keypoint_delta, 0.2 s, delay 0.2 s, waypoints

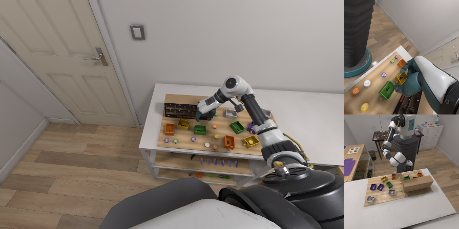R 161 560 410, 2 100 0, -99 2 -15, 23, tips 15 20 124, 15 74 125, 7 43 74, -10 40 66, -21 39 60. Base. Camera 745, 0 78 62, 100 0 0

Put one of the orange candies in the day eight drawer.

R546573456502499519505500483t500499500i500500500m500500500r500500499l500500499 B500499500
